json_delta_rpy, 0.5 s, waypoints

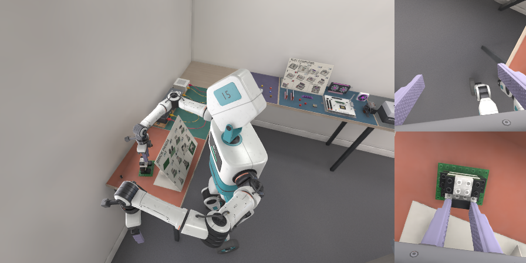R 512 -238 931, 0 0 -100, -21 -98 0, 31. L 532 255 1149, 0 0 -100, 0 -100 0, 128. Base. Camera 400 601 2029, -17 -67 -73, -98 21 4

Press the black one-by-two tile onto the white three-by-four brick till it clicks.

{"right": {"position": {"x": 0.6, "y": -0.7, "z": -11.6}, "rotation": {"roll": 0.1, "pitch": -0.2, "yaw": 0.2}, "grip": 0.22}, "left": {"position": {"x": -0.2, "y": 0.0, "z": -0.2}}, "base": {"forward": -0.1, "left": 0.0, "turn_left": 0.0}}
